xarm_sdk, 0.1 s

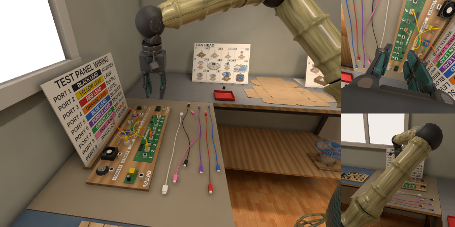R 757 -268 207, 1 -14 -99, 100 3 1, 38. Camera 599 305 462, 15 -85 -51, -98 -17 0
arm.set_servo_cartesian([756.9, -267.7, 206.8, 179.6, 8.2, 91.8])
arm.set_gripper_position(286)

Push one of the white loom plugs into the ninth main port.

arm.set_servo_cartesian([726.8, -315.9, 200.1, 180.4, 22.4, 92.0])
arm.set_gripper_position(296)
